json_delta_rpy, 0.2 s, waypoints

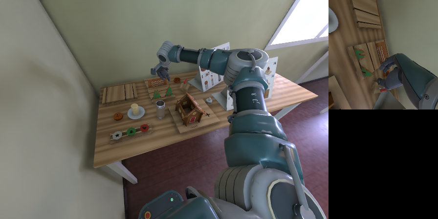R 677 -328 192, -5 -45 -89, 94 29 -20, 25, tips 14 27 125, 24 66 126, 6 66 126, -10 40 66, -21 39 59. Base. Head -26 49. Camera 118 -38 599, 59 -29 -75, -44 -90 0

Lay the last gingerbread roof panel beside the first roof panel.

{"arm": {"position": {"x": 4.4, "y": -0.9, "z": -3.5}, "rotation": {"roll": 0.0, "pitch": 0.2, "yaw": 0.0}, "thumb": {"thumb_x": 0.1, "thumb_y": -0.4, "thumb_z": 0.1}, "index": {"index_x": -0.9, "index_y": -0.3, "index_z": 0.1}, "middle": {"middle_x": -0.4, "middle_y": 0.1, "middle_z": 0.0}, "ring": {"ring_x": -0.1, "ring_y": 0.1, "ring_z": -0.2}, "little": {"little_x": 0.3, "little_y": 0.0, "little_z": 0.0}}, "base": {"forward": 33.0, "left": -5.3, "turn_left": 0.0}}
